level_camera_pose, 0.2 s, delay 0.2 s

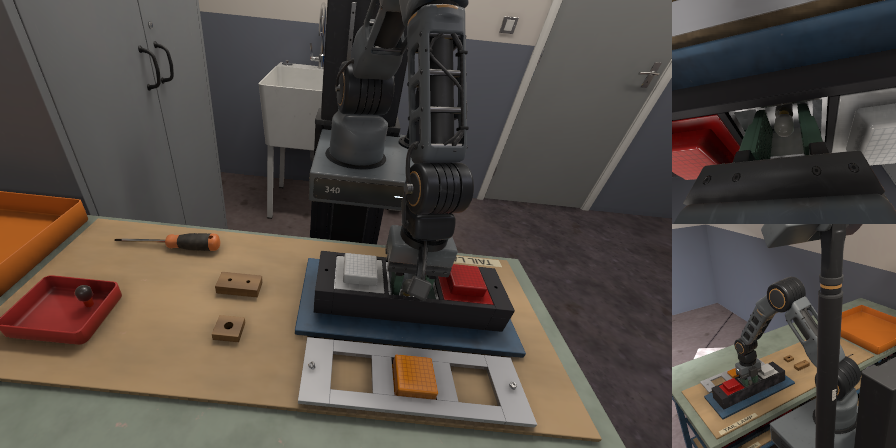R 158 405 402, 0 100 0, -100 0 6, 34. Base. Camera 461, 5 58 81, 100 -8 0
R540601350500600500400500506034 B500500500

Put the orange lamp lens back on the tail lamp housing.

R539589345500600500400500506070
